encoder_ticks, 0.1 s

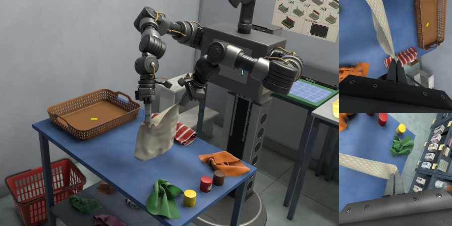R joints 112 3 -116 69 -47 22 -141, 673 16 235, 25 36 -90, 73 54 42, 2. L joints 103 24 -84 111 -68 13 158, 483 25 253, 4 -47 -88, -44 -80 41, 2. Torso joints 702. Base. Camera 1591 918 947, -67 -58 -47, -68 73 7
3327,2087,726,2835,1513,2300,444,2,3217,2325,1094,3312,1278,2192,3842,2,702,0,0,2048

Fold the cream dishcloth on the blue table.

3327,2087,726,2835,1513,2300,444,0,3217,2325,1094,3312,1278,2192,3843,0,702,0,0,2048
